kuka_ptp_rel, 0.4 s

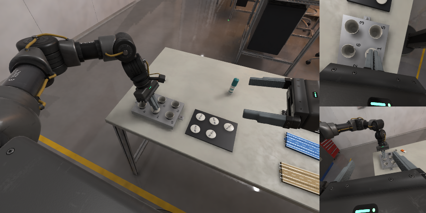R joints 53 35 -27 124 -63 13 -99, 451 -55 332, 1 97 -24, 100 -2 -1, 110. L joints 77 46 -86 96 -68 8 -133, 525 242 61, -1 -42 -91, -100 3 0, 2. Torso joints 769. Camera 120 33 610, 58 27 -77, 43 -90 0

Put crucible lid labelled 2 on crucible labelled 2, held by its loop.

L: PTP_REL {A1 0.59, A2 0.06, A3 0.22, A4 0.32, A5 -0.56, A6 0.35, A7 0.44}
L: GRIP(3.0)
